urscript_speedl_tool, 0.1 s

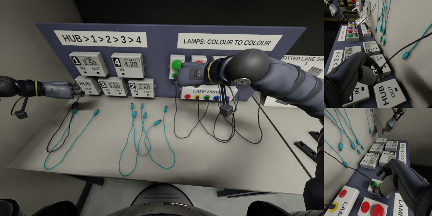R 92 259 367, 6 67 74, -100 1 7, 18, tips 15 24 124, 15 70 125, 7 44 74, -10 40 66, -21 39 59. L -424 368 425, 7 67 74, -99 -1 11, 3, tips 15 -35 124, 16 -60 125, 7 -44 65, -10 -41 57, -21 -41 52. Base. Head 0 48. Camera 1323, 0 74 67, 100 0 0

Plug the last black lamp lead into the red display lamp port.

speedl(in_tool([0.000, 0.000, 0.000, 0.00, 0.00, 0.00]), a=5) # right
rq_move(206) # right
set_thumb([0.000, 0.000, 0.000]) # right
set_index([0.000, 0.000, 0.000]) # right
set_middle([0.000, 0.000, 0.000]) # right
set_ring([0.000, 0.000, 0.000]) # right
set_little([0.000, 0.000, 0.000]) # right
speedl(in_tool([-0.029, -0.209, -0.056, -0.06, 0.01, -0.06]), a=5) # left
rq_move(255) # left
set_thumb([0.000, 0.000, 0.000]) # left
set_index([0.000, 0.000, 0.000]) # left
set_middle([0.000, 0.000, 0.000]) # left
set_ring([0.000, 0.000, 0.000]) # left
set_little([0.000, 0.000, 0.000]) # left
set_base([0.000, 0.000, 0.00])
set_head([0.00, 0.00])
